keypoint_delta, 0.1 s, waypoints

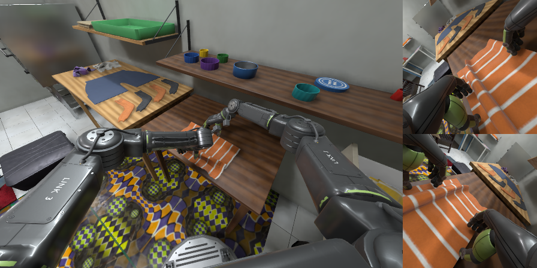R 64 550 555, 1 100 -1, -92 1 39, 52, tips 15 14 124, 21 80 126, 4 80 126, -13 80 122, -28 83 109. L -56 553 411, 1 100 -1, 70 -1 -71, 52, tips 15 -13 124, 21 -80 126, 4 -80 125, -12 -81 121, -28 -83 109. Base. Head -10 45. Camera 1336, 0 71 70, 100 0 0

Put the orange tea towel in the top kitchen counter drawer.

R502502499492501503501499501t500499500r500500500l500500500 L501502500497500503504500497t500500500i500500500m500500500l500500500 B500500500 E504500
